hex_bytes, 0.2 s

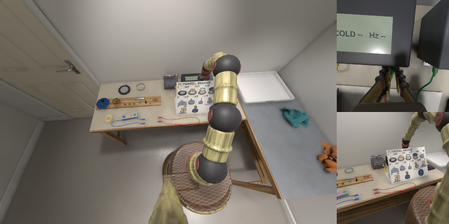R 308 893 716, -1 100 1, 98 0 19, 10. Base. Camera 926, 0 89 45, 100 0 0

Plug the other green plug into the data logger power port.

7AF7FD842800800800FFF800800800
